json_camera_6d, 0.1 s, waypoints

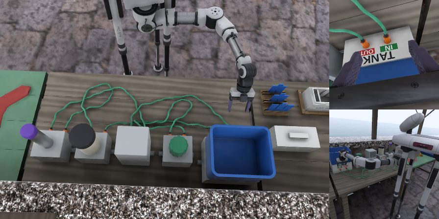R 384 0 1269, -2 80 59, 100 3 0, 80. Base. Camera 2139, 2 -40 -92
{"arm": {"position": [0.384, 0.000, 1.269], "rotation": [0.024, -0.593, 0.805, 0.999, 0.034, -0.005], "gripper": 0.080}, "base": [0.000, 0.000, 0.000]}

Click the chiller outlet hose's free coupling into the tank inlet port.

{"done": true}
